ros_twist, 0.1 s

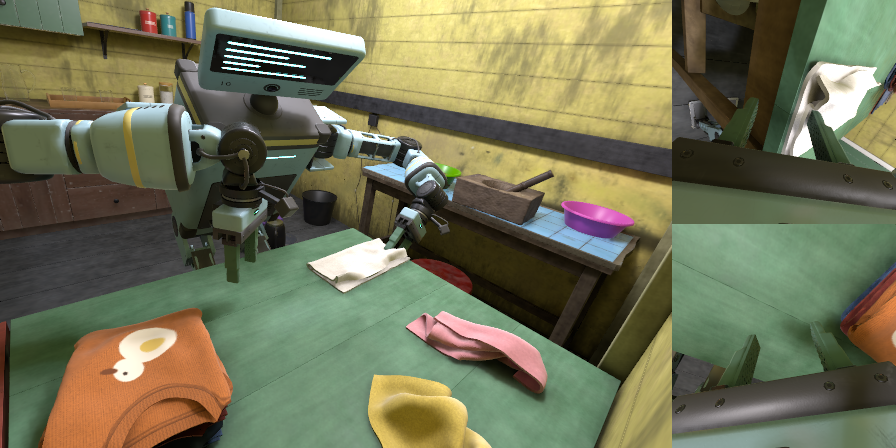R 470 -213 881, 1 0 -100, 64 -77 0, 61. L 460 246 774, 4 -71 -70, 4 -70 71, 59. Base. Camera 934 -439 1203, -66 63 -41, 65 75 12

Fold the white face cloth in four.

right_twist: {linear: {x: 0.000, y: 0.000, z: 0.000}, angular: {x: 0.00, y: 0.00, z: 0.00}}
right_gripper: {position: 0.061}
left_twist: {linear: {x: 0.004, y: 0.020, z: -0.005}, angular: {x: 0.00, y: 0.00, z: 0.00}}
left_gripper: {position: 0.059}
cmd_vel: {linear: {x: 0.000, y: 0.000}, angular: {z: 0.00}}
